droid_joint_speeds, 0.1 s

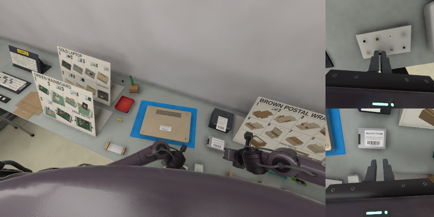R joints 33 83 -88 127 -21 -43 -71, 312 -300 138, 34 -3 -94, -10 -99 0, 14. L joints 6 12 -61 90 -57 -76 -97, 229 -34 40, 0 0 -100, -55 -83 0, 4. Torso joints 917. Base. Camera 122 4 813, 52 5 -85, 9 -100 0

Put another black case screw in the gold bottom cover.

[0.00, -0.01, 0.00, 0.00, -0.01, 0.00, 0.01, 0.87, -0.03, -0.01, 0.04, 0.03, -0.05, -0.03, 0.01, 1.00, 0.000, 0.000, 0.000, 0.00]
